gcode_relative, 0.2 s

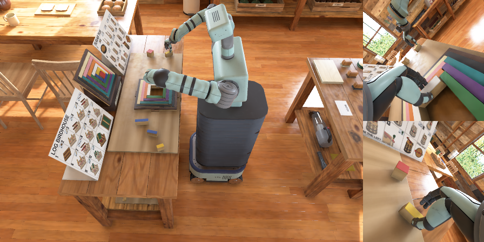R 400 -489 866, 0 0 -100, 58 -82 0, 34, tips 13 16 104, 17 63 106, 4 63 105. L 457 -133 862, 0 -6 -100, -1 100 -6, 14, tips 13 -25 104, 18 -52 105, 4 -53 105. Base. Camera 256 1052 2048, 2 -60 -80, -100 -3 -1

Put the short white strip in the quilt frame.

T1 G91 G1 X0.3 Y0.4 Z0.1 A0.0 B0.0 C0.0 S34.0
T2 G91 G1 X0.5 Y1.2 Z-5.3 A-1.6 B0.0 C0.0 S0.5
